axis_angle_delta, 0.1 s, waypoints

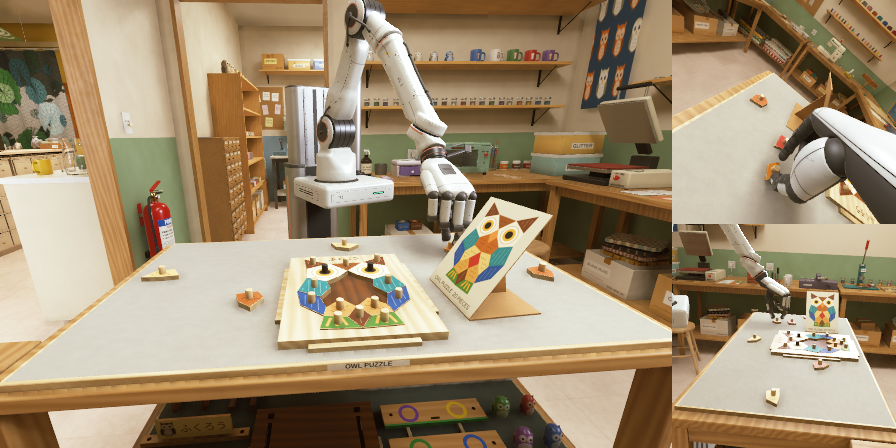R 600 30 873, 1 0 -100, 94 -33 1, 12, tips 21 42 176, 22 89 178, 9 62 105, -14 57 93, -31 55 84. Base. Camera 1107 -564 1119, -85 45 -27, 48 88 -1

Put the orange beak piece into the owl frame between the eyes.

position: 0.0 0.1 -0.7; rotation: 0.97 0.26 0.05 0.5; gripper: 0.5; thumb: 0.0 0.5 0.0; index: 0.0 -0.5 0.0; middle: 0.0 0.0 0.0; ring: 0.0 0.1 -0.1; little: 0.0 0.0 0.0
base: 0.0 0.0 0.0
